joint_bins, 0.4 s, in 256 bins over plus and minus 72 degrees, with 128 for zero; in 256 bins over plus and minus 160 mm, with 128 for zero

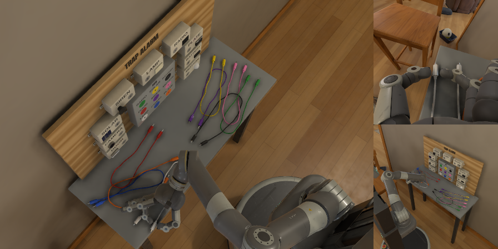R joints -82 60 -71 111 72 122 -90, 443 485 13, -19 82 -54, 94 30 14, 18, tips 0 -22 158, 30 124 158, 0 19 160, -30 123 159. Torso joints 499. Base. Camera 237 573 1490, 25 -29 -92, -70 -71 3

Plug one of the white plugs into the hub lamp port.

128 128 128 128 129 128 128 21 128 131 128 128 128 128 128 125 128 128 128 128 128 128 128 128
